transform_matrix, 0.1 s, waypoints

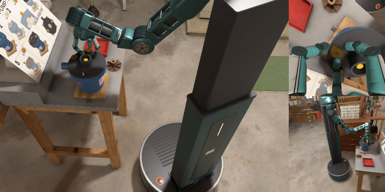R 384 356 186, 0 0 -100, -89 45 0, 43, tips 0 -30 152, 26 15 152, -26 15 153. Base. Camera -533 507 1050, 54 -25 -81, -42 -91 0
matrix: -0.446 -0.895 0.004 0.384 -0.895 0.446 0.004 0.356 -0.005 -0.002 -1.000 0.186; gripper: 0.043; thumb: 0.000 -0.030 0.152; index: 0.026 0.015 0.152; middle: -0.026 0.015 0.153
base: 0.000 0.000 0.000

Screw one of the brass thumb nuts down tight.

matrix: -0.446 -0.895 0.004 0.384 -0.895 0.446 0.004 0.356 -0.006 -0.002 -1.000 0.186; gripper: 0.044; index: 0.027 0.015 0.152; middle: -0.027 0.016 0.153
